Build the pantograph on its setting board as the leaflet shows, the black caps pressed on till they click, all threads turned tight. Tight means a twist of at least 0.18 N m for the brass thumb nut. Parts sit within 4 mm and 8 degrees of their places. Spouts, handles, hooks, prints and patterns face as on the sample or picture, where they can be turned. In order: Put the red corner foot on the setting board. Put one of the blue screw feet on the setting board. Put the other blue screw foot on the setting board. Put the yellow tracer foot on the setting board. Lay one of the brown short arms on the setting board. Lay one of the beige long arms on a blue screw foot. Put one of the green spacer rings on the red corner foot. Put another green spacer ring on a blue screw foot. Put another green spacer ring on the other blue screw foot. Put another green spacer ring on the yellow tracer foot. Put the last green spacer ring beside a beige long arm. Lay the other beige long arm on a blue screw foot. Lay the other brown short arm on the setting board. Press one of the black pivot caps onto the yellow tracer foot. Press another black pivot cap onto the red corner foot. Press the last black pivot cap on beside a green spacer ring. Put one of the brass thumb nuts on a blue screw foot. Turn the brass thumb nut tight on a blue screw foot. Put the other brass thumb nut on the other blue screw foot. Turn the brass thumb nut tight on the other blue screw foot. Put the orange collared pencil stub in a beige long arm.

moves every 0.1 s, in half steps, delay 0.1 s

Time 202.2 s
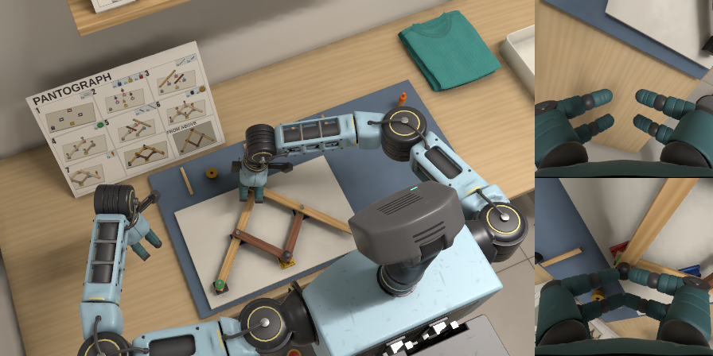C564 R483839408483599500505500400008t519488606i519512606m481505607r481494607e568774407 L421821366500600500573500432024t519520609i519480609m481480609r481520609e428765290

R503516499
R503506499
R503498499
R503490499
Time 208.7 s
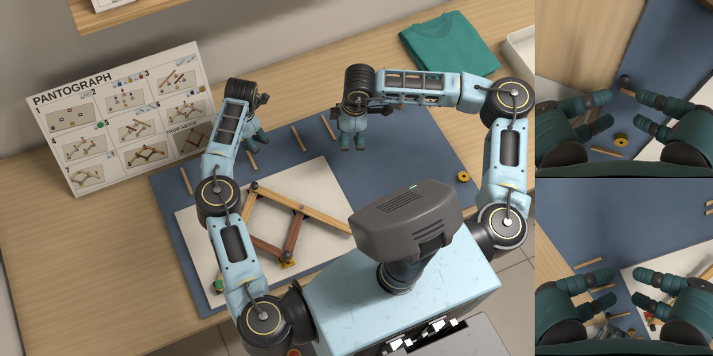C564 R545821434500600500505500400018t519483609i519517609m481517609r481483609e620761416 L480843443500600500574500432024t519520609i519480609m481480609r481520609e471776367

L498498495
hold
hold
hold
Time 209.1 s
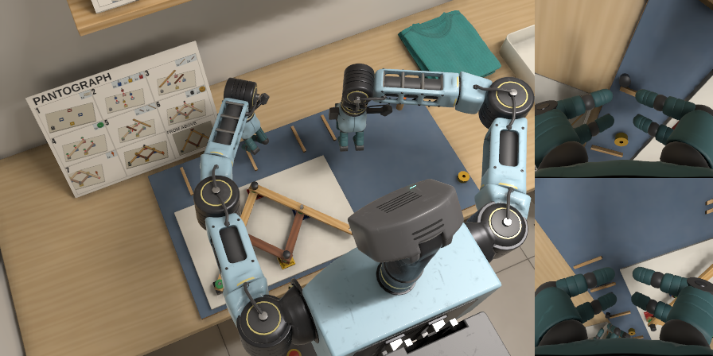C564 R544821434500600500505500400018t519483609i519517609m481517609r481483609e619762416 L480843443500600500574500432024t519520609i519480609m481480609r481520609e471776367

hold
L500498496
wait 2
L500508496
L502520496
L503534495
L503540495
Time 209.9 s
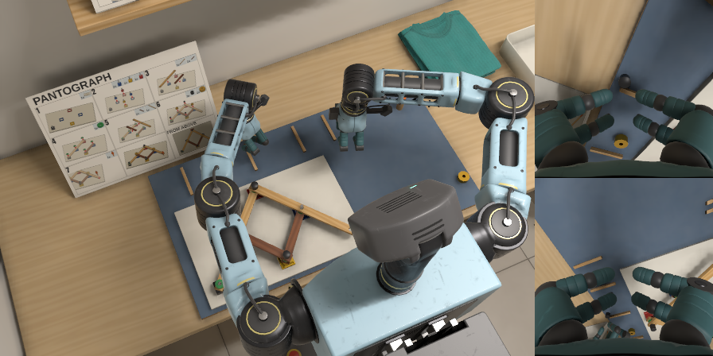C564 R544821434500600500505500400018t519483609i519517609m481517609r481483609e619762416 L480845443500600500574500432024t519520609i519480609m481480609r481520609e471776367

L502538496
L500530496
hold
L500508496
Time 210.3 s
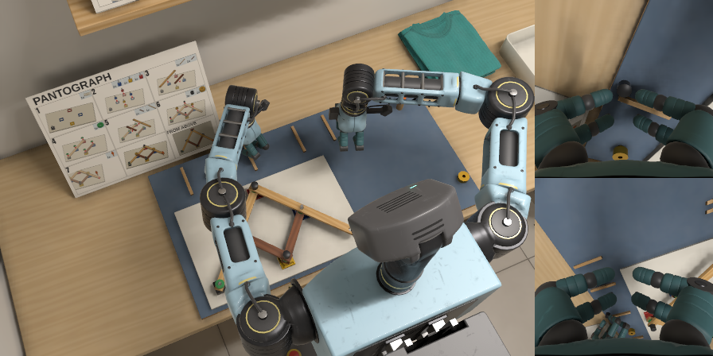C564 R544821434500600500505500400018t519483609i519517609m481517609r481483609e619762416 L480851443500600500574500432024t519520609i519480609m481480609r481520609e474779368

hold
hold
hold
Lt500495500i500505500m500505500r500495500
hold
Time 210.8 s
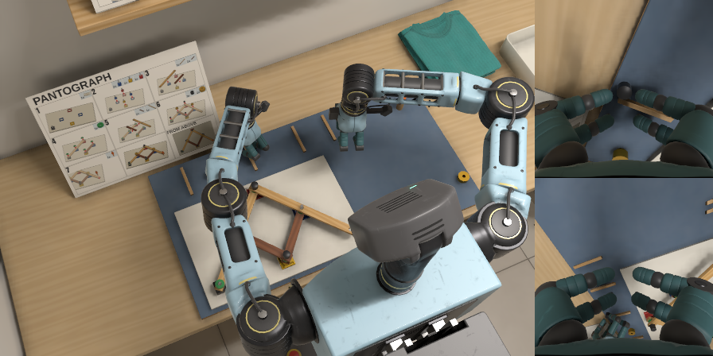C564 R544821434500600500505500400018t519483609i519517609m481517609r481483609e619762416 L480852443500600500574500432024t519520609i519480609m481480609r481520609e474780368

Lm500505500
Lt500495500i500505500m500505500r500495500
Lt500495500i500505500m500505500r500495500
Li500505500m500505500r500495500
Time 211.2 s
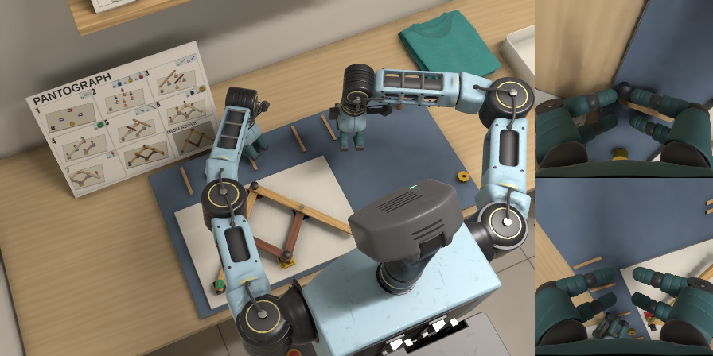C564 R544821434500600500505500400018t519483609i519517609m481517609r481483609e619762416 L480852443500600500574500432012t519514609i519486609m481486609r481514609e474780368

Li500502500m500505500r500495500
Lt500501500i500499500m500505500r500495500
Lm500505500r500495500
Lm500505500r500495500
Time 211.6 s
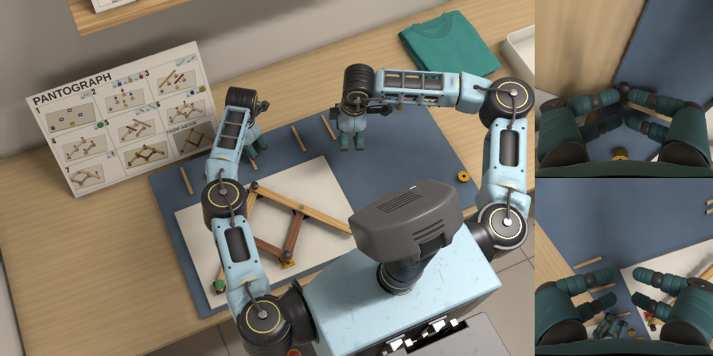C564 R544821434500600500505500400018t519483609i519517609m481517609r481483609e619762416 L480851443500600500574500432008t519512609i519488609m481491609r481508609e474780368

Lt500498500i500502499m500501499r500499499
Lt500496498i500506497m500503496r500497496
Lt500494497i500509495m500506494r500494494
hold
L500498496
L500486496
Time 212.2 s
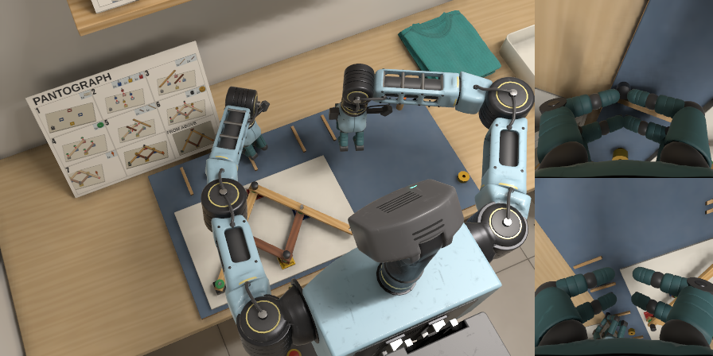C564 R544821434500600500505500400018t519483609i519517609m481517609r481483609e619762416 L480852443500600500574500432008t519511609i519488609m481494607r481506607e474780368

L500474496
L500464496
L501460494
L500470496
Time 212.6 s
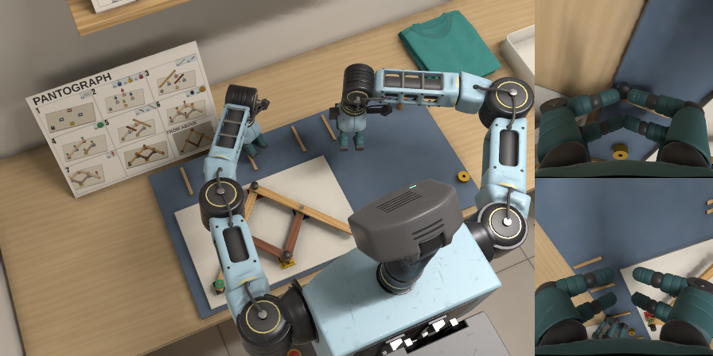C564 R544821434500600500505500400018t519483609i519517609m481517609r481483609e619762416 L480849443500600500574500432008t519511609i519488609m481494607r481506607e473779367

L500482496
hold
hold
hold
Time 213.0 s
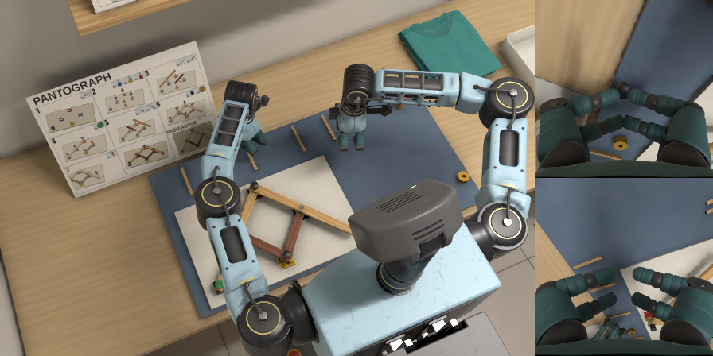C564 R544821434500600500505500400018t519483609i519517609m481517609r481483609e619762416 L480845443500600500574500432008t519511609i519488609m481494607r481506607e471777367

Re496496500 L500496496e508498502
R502490496e496488500 L500488496e508490502
R502474496e496474500 L500474496e506476501
R502456496e497462501 L500456496e504462502
R499440497e496454500 L500442496e502452501
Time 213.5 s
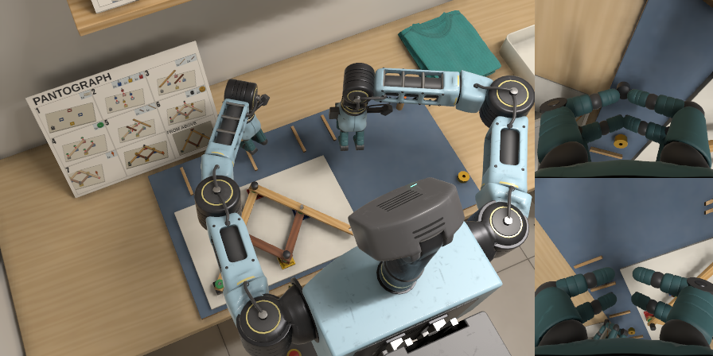C564 R545820434500600500505500400018t519483609i519517609m481517609r481483609e619760416 L480844443500600500574500432008t519511609i519488609m481494607r481506607e471775367

R499442497e495452502 L500442496e504450502
R499446497e495452502 L500446496e506452501
R499448497e495448502 L500446496e506450501
R499446497e495448502 L500446496e506448501
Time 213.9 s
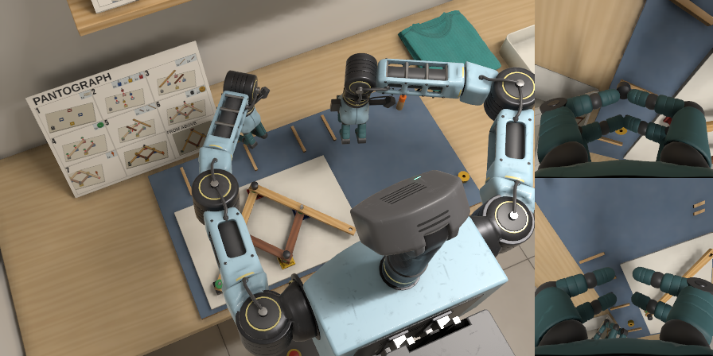C564 R545811433500600500505500400018t519483609i519517609m481517609r481483609e619752416 L480835443500600500574500432008t519511609i519488609m481494607r481506607e471768367

R501444498e495446502 L500444496e505446503
R501446498e495450502 L500448496e505450503
R501452498e495454502 L500452496e506456501
R499466497e495460502 L500466496e510462503
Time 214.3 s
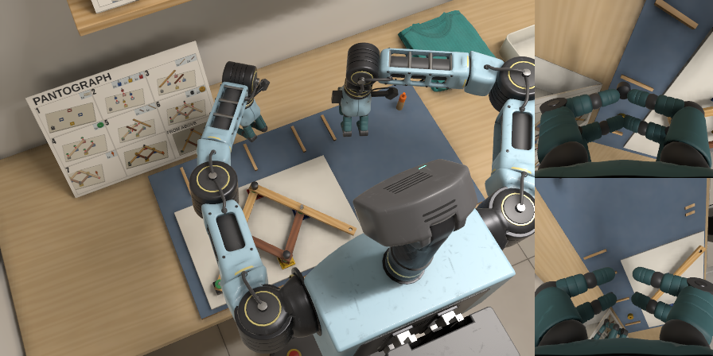C564 R545803434500600500505500400018t519483609i519517609m481517609r481483609e619744416 L480827443500600500574500432008t519511609i519488609m481494607r481506607e471759367

Le511474501
Li500509493
hold
hold
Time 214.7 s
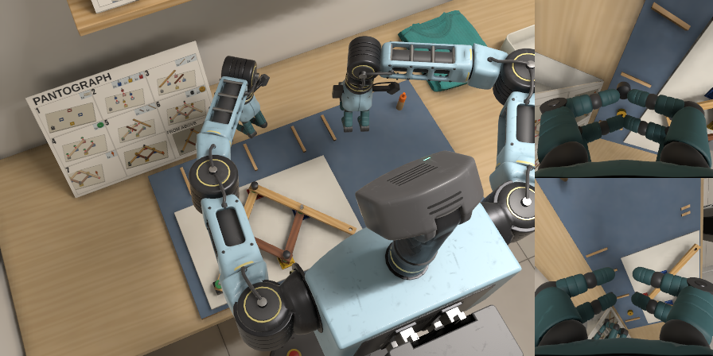C564 R544799434500600500505500400018t519483609i519517609m481517609r481483609e619738416 L480823443500600500574500432008t519511609i519488609m481494607r481506607e471754367

hold
L492498489500506500500
L480500481500512500500
L460504464500524500500
